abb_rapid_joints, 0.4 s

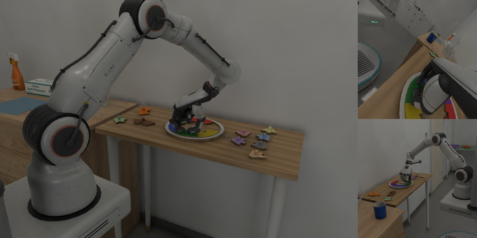R joints 14 39 83 4 96 -160, 609 -26 20, -1 2 -100, -24 97 2, 0, tips 25 51 154, 26 79 156, 10 64 89, -14 61 79, -31 60 72. Torso joints 421. Base. Camera -297 -545 469, 80 49 -35, 53 -85 2
MoveAbsJ [14.4,38.8,83.1,4.4,96.2,-159.7], vmax, fine, tool0;
g_MoveTo 0.0;
Set_thumb [24.5,50.6,153.5];
Set_index [26.0,79.1,156.3];
Set_middle [9.5,64.4,88.5];
Set_ring [-14.0,61.0,79.5];
Set_little [-31.2,59.8,72.2];
Set_torso [421.1];
Set_base [0.0,0.0,0.0];

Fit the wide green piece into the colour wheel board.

MoveAbsJ [14.9,38.9,82.6,4.4,97.8,-160.7], vmax, fine, tool0;
g_MoveTo 0.6;
Set_thumb [25.3,56.1,151.3];
Set_index [27.7,73.0,152.4];
Set_middle [9.5,63.9,88.9];
Set_ring [-14.4,60.7,79.7];
Set_little [-30.7,59.7,72.2];
